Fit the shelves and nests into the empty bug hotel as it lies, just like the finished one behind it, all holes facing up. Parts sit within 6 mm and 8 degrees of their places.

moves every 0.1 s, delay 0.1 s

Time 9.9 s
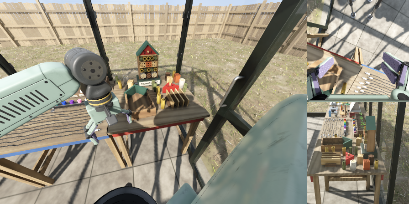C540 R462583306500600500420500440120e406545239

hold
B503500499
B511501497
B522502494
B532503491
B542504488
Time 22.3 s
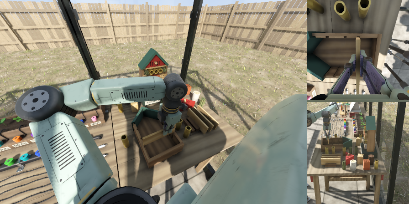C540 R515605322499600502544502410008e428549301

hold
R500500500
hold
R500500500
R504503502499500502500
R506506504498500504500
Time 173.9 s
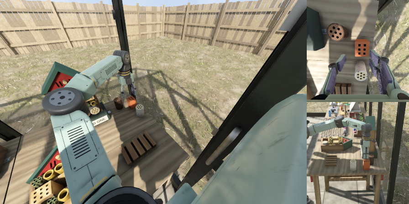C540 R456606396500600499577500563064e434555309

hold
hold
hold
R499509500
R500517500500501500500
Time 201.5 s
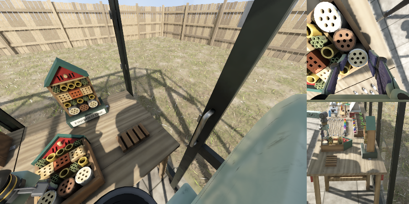C540 R411615260500600500511500401057e434563173

R500493500
R500479500
R500467500
R500460500
R500456502500500500540
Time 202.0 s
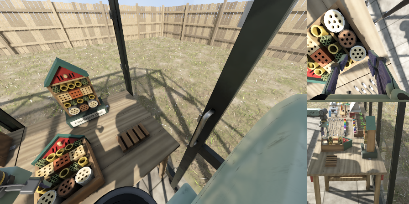C540 R411604260500600500511500401057e434559174

R500457506500500499540
R498459515500500499540
R497462525500500500540e488471525
R496469537500500500540e480474535
R496480549500500500540e467488546
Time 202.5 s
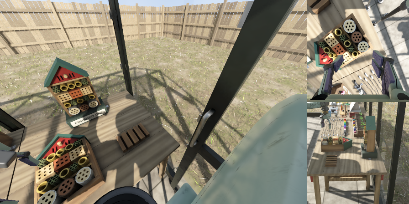C540 R410582269500600500511500401083e431546182

R495490551500500500533e467495547
R496497543e473500540
R498499526e484503524
R499500511
hold
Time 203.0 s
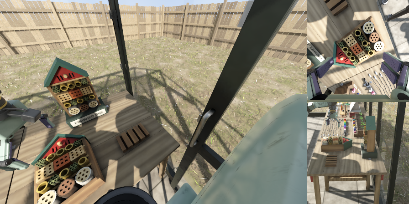C540 R408577289500600500511500401120e417543203

hold
hold
hold
hold
hold
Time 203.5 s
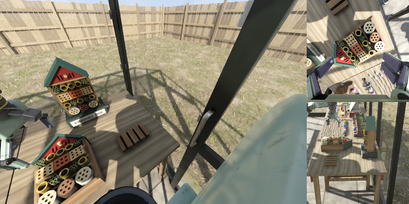C540 R408577289500600500511500401120e417543203

hold
hold
hold
hold
hold
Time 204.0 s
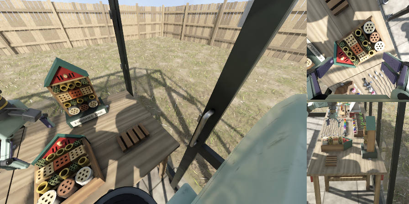C540 R408577289500600500511500401120e417543203

done
